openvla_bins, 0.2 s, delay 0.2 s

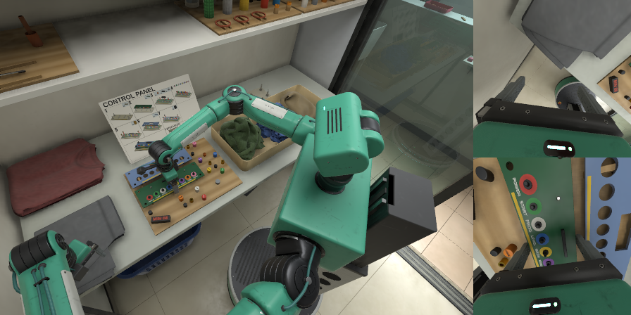R -290 110 1006, -6 62 78, -60 -65 47, 95. L -425 327 641, -7 61 79, 40 -70 58, 110. Base. Camera 1752, 6 -62 -78

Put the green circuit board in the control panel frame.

127 128 128 128 128 128 194 128 128 128 128 128 128 255 128 128 128
